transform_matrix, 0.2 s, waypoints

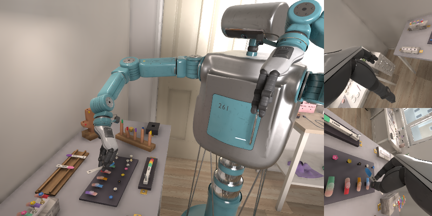R 552 -285 81, 34 -7 -94, 18 98 -1, 0, tips 15 37 124, 16 59 125, 7 45 63. L 386 139 394, 0 0 -100, -100 0 0, 96, tips 15 12 123, 21 -106 124, 4 -106 125. Base. Camera 900 227 532, -74 -57 -35, -63 77 7
right matrix: -0.922 0.185 0.341 0.552 0.171 0.983 -0.070 -0.285 -0.348 -0.006 -0.938 0.081; gripper: 0.000; thumb: 0.015 0.037 0.124; index: 0.016 0.059 0.125; middle: 0.007 0.045 0.063
left matrix: 0.001 -1.000 -0.002 0.386 -1.000 -0.001 0.000 0.139 0.000 0.002 -1.000 0.394; gripper: 0.096; thumb: 0.015 0.012 0.123; index: 0.021 -0.106 0.124; middle: 0.004 -0.106 0.125
base: 0.000 0.000 0.000

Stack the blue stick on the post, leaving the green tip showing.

right matrix: -0.940 0.029 0.340 0.523 0.024 1.000 -0.019 -0.264 -0.340 -0.010 -0.940 0.081; thumb: 0.016 0.045 0.122; index: 0.017 0.052 0.123
left matrix: 0.001 -1.000 -0.002 0.385 -1.000 -0.001 0.001 0.139 -0.001 0.002 -1.000 0.393
